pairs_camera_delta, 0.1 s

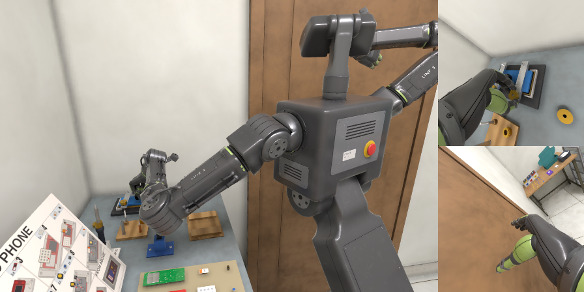R 549 -359 1012, 8 -18 98, 98 20 -4, 96, tips 15 -12 123, 21 106 124, 4 106 125, -13 107 122, -28 104 102. L -288 210 1033, 2 96 30, 77 17 -61, 18, tips 15 -31 124, 24 -65 125, 6 -64 125, -10 -41 57, -22 -41 52. Base. Camera 578, -2 -95 -32

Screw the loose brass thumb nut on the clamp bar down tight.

R: position x=+0 y=+0 z=+0 rotation rx=-0.1 ry=+0.0 rz=-0.1 | L: position x=+0 y=+0 z=+0 rotation rx=+1.3 ry=+22.8 rz=+7.3 grip=-15 thumb thumb_x=+0 thumb_y=-13 thumb_z=-4 index index_x=-1 index_y=+7 index_z=-2 middle middle_x=+0 middle_y=+5 middle_z=-2 ring ring_x=-1 ring_y=-1 ring_z=+0 little little_x=+0 little_y=-1 little_z=+0 | base forward=+0 left=+0 turn_left=+0.0
